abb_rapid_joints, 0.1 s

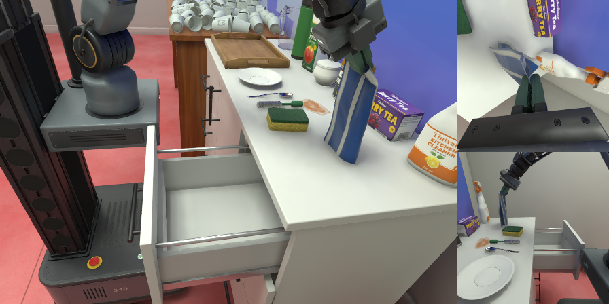R joints 39 25 80 32 48 34, 565 -317 1002, 62 0 -78, 78 0 62, 3. Torso joints 369. Camera 219 -758 1158, 19 78 -60, 98 -19 7
MoveAbsJ [39.4,25.4,79.6,32.3,48.4,34.4], vmax, fine, tool0;
g_MoveTo 2.6;
Set_torso [369.1];

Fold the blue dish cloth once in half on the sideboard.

MoveAbsJ [39.6,25.0,80.4,32.5,48.1,33.9], vmax, fine, tool0;
g_MoveTo 0.0;
